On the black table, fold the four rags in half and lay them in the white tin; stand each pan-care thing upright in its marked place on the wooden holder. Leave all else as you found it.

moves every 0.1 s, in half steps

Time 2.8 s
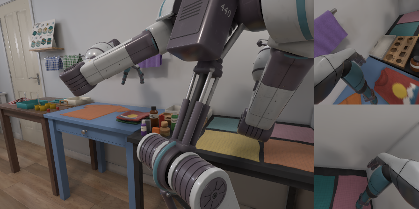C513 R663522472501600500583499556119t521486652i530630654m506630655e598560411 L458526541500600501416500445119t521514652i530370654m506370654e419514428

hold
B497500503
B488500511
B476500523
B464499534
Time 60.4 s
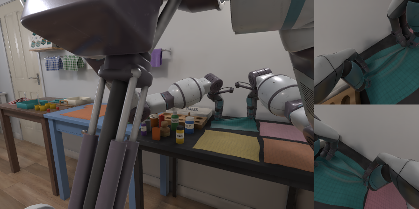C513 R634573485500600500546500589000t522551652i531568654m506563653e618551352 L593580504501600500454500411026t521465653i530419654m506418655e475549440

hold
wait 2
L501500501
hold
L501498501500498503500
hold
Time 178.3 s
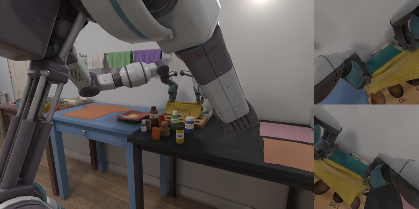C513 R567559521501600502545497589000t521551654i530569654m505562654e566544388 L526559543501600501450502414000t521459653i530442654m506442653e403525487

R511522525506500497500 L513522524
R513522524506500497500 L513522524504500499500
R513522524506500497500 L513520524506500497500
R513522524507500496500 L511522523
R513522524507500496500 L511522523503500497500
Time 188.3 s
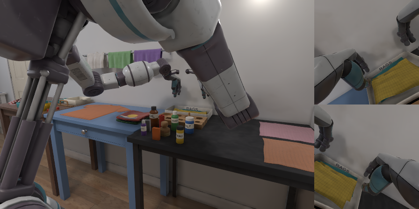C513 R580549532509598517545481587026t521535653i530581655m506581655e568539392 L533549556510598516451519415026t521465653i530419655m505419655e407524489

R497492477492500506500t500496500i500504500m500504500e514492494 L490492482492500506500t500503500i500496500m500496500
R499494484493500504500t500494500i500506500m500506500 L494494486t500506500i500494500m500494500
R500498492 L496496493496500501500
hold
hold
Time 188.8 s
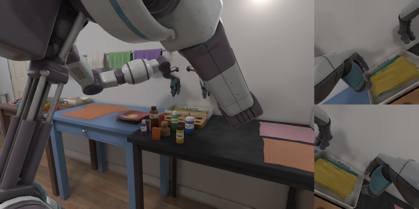C513 R579548528506599512545486588040t521528653i530588655m506588655e571538391 L531548553508599512451514414039t521472653i530412655m505412655e406523489

hold
R496500499497500500500
R492500497496500501500t500496500i500504500m500504500
R486500494494500503500t500493500i500507500m500507500
R482502493492500506500t500490500i500510500m500510500
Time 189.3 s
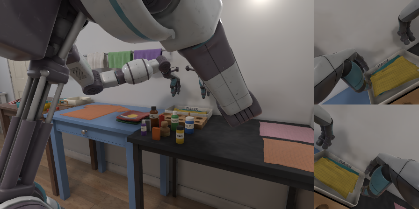C513 R577548527505599509546490588050t521523653i530594655m506594655e570537392 L531548553507599512451514414040t521472653i530412655m505412655e407523489

R477506492489500506500t500489500i500510500m500510500
R476510490486498506500t500489500i500510500m500510500
R475514489484498507500m500507500
R476516490486500508500
R476518490486500508500
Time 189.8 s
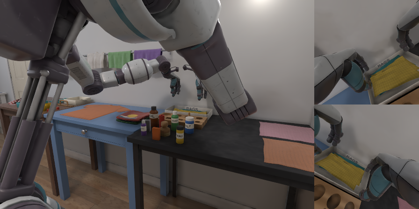C513 R571552524498600497545504589074t521511653i530605655m506605655e568536395 L531548553507599512451514414040t521472653i530412655m505412655e407523489

R477522492484500507500
R479522493484500507500
R482526493484500507500
R484528493486500506500
R484530496487500507500
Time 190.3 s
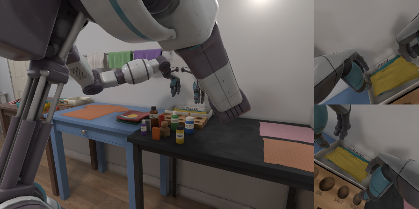C513 R565559522492598483545518588074t521511653i530605655m506606655e565536399 L531548553507599512451514414040t521472653i530412655m505412655e407523489

R484530496486500508500
R487532496486500508500
R489534497486500506500
R492540497486500506500
R493542499489500506500
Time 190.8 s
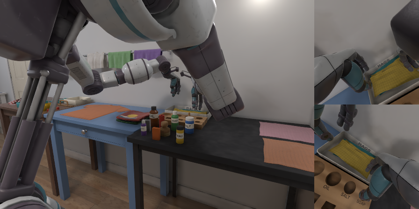C513 R562568520486595471543532584074t521511653i530605655m506606655e561535403 L531548553507599512451514414040t521472653i530412655m505412655e407523489

R494546497492500506500
R497542497494500503500
R497536497
R497526497
R497518497
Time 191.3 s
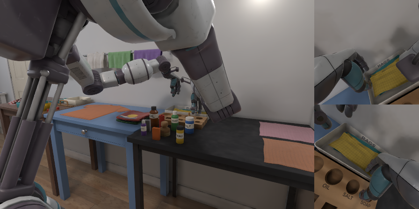C513 R561577519484593467542536583074t521511653i530605655m506606655e559537403 L531548553507599512451514414040t521472653i530412655m505412655e407523489

R500508500
hold
hold
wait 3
R500502500
hold
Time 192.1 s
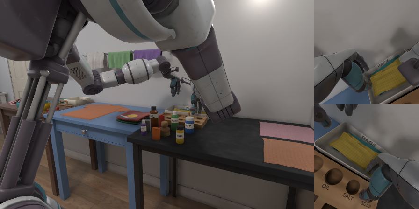C513 R561578519484593468542536583074t521511653i530605655m506606655e558537403 L531548553507599512451514414040t521472653i530412655m505412655e406523489

R499502499
R499502499
hold
R500502500
R501504501
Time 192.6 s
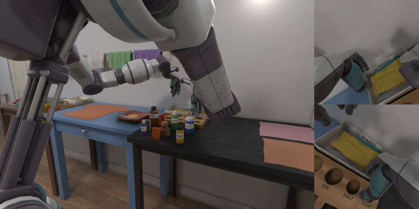C513 R561579519484593468542536583074t521511653i530605655m506606655e558537402 L531548553507599512451514414040t521472653i530412655m505412655e406523489

hold
hold
hold
R503500500
R506502503
R508502506
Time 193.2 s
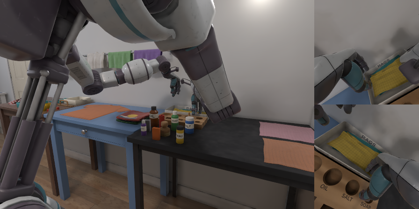C513 R562579520484593468542536583074t521511653i530605655m506606655e558537403 L531548553507599512451514414040t521472653i530412655m505412655e406523489

R507502507
R508502506
R508502506
R510500507
R510502507
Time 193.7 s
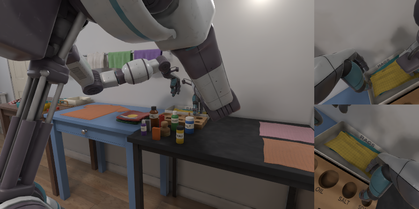C513 R564579521484593468542536583074t521511653i530605655m506606655e558536404 L531548553507599512451514414040t521472653i530412655m505412655e406523489

R510502507
R508502506
R507502504
hold
R501502501i500502499
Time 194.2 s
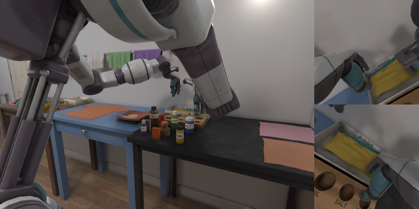C513 R566580523484593468542536583074t521511653i530604655m506606655e558534405 L531548553507599512451514414040t521472653i530412655m505412655e406523489

hold
hold
hold
R500492500
R500484500
R500472500
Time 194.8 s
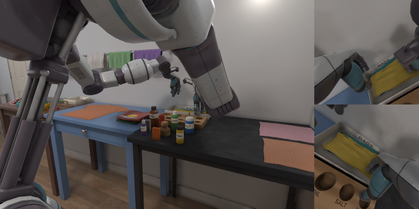C513 R566578523484593468542536583075t521511653i530606654m506606655e559534405 L531548553507599512451514414040t521472653i530412655m505412655e406523489

R501464499
R504452499503500500500i500500501
R506446497504500499500
R511446492507500496500i500499500
R518448487511500494500
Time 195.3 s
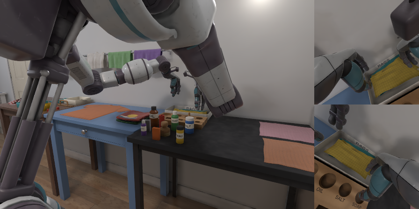C513 R567566522486595471543532584075t521511653i530606655m506606655e562532405 L531548553508599512451514414040t521472653i530412655m505412655e406523489

R525456483514500494500
R530460484516500493500
R530468484516500493500e540502460
R528472483516500493500e540502460
R525478483513500493500e530506465
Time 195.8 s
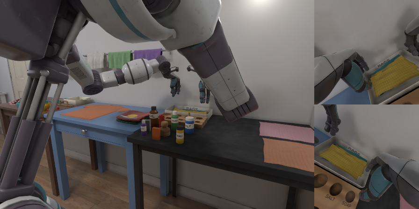C513 R575556518492599485545517588075t521511653i530605654m506606655e570534395 L531548553508599512451514414040t521472653i530412655m505412655e406522489

R518486487511500494500
R514490492510500496500
R511492494506500497500
R506496497
hold
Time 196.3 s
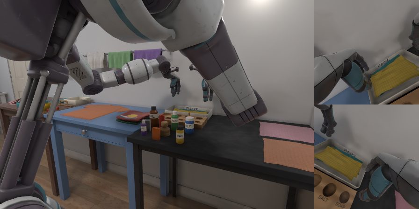C513 R578553516496600492545509589075t521511653i530605654m506606655e573536390 L531548553507599512451514414040t521472653i530412655m505412655e406523489

R500502500500500500500
hold
hold
R494502503
R487506504499500501500
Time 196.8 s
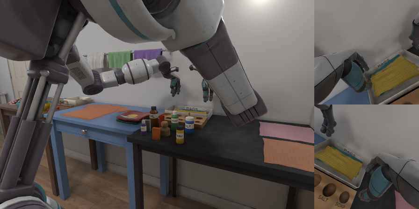C513 R578553517496600492545509589075t521511653i530605654m506606655e573536390 L531548553507599512451514414040t521472653i530412655m505412655e406523489

R480510506496500501500
R476514507494500503500
R470518510493500504500
R467524510492500503500
R466528511492500503500
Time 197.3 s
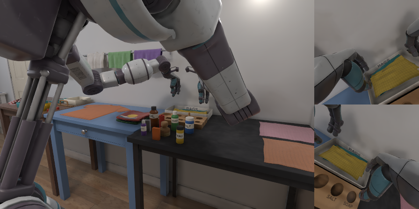C513 R571558518493599487545515588075t521511653i530605654m506606655e569536394 L531548553507599512451514414040t521472653i530412655m505412655e407523489

R467532510493500504500
R472534508492500506500
R476538504490500504500
R482540501490500504500
R486544500493500504500
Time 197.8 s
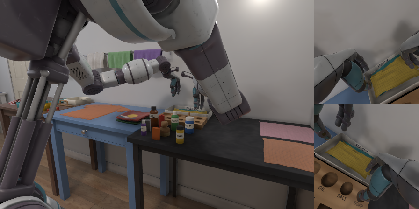C513 R564566520490597479544523587075t521511653i530605654m506606655e564537398 L531548553507599512451514414040t521472653i530412655m505412655e407523489

R490546499493500504500
R493546499493500504500
R496538499
R499532499
R500524497
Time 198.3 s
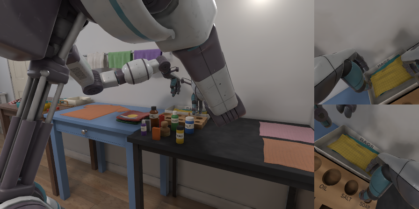C513 R562578519487596474543529585075t521511653i530605654m506606655e561539398 L531548553507599512451514414040t521472653i530412655m505412655e407523489

R500516497
R500508500
hold
hold
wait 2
R500502500
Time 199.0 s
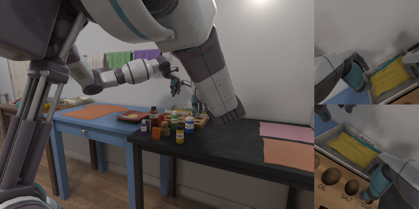C513 R562580519487596474543529585075t521511653i530605654m506606655e560540398 L531548553507599512451514414040t521472653i530412655m505412655e406523489

R500504500
hold
R500502500
R500504500
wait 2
R500504500
hold
Ri500501501
hold
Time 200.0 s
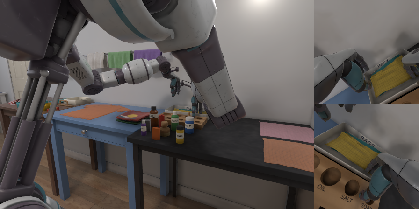C513 R562581519487596475543528586074t521511653i530605655m506605655e560541398 L531548553507599512451514414040t521472653i530412655m505412655e406523489

hold
Ri500502500 L501500501
hold
hold
Ri500503500
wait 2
R503502500i500503499
R504502501
R507504504
R507502507i500502500
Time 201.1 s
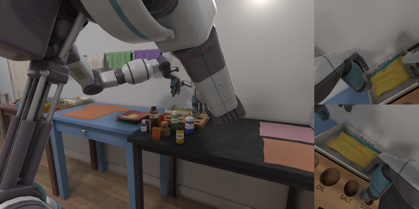C513 R563581520487596475543529586075t521511653i530606654m506605655e560540398 L531548553507599512451514414040t521472653i530412655m505412655e407523489

R507502507
R507502507
R508502506
R508502506
R507502507
